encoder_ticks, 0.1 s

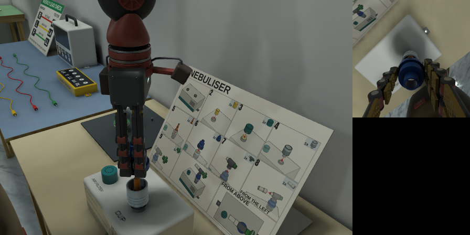R joints 19 -9 34 115 0 40 -160, 403 -128 219, -1 0 -100, -63 -78 0, 48. Torso joints 252. Camera 198 -529 550, 52 70 -49, 81 -59 1
2266,1943,2440,3356,2050,2505,223,48,252

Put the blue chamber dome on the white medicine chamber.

2265,1955,2453,3356,2051,2480,224,39,252
